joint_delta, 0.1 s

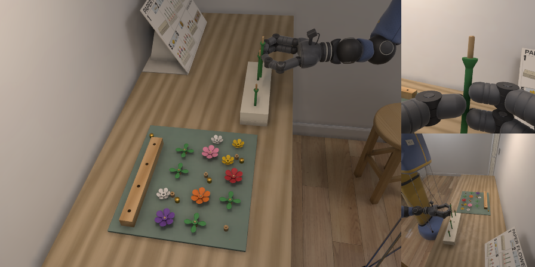R joints 35 71 -100 117 59 -4 135, 646 -351 204, 93 36 -2, 36 -93 9, 1, tips 0 -14 158, 15 10 160, -15 9 160. Torso joints 904. Base. Camera 427 575 817, 31 -63 -71, -92 -38 -6

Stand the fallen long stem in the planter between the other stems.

R483478509482528486535499t500502498i500499499m500496498 B500500500
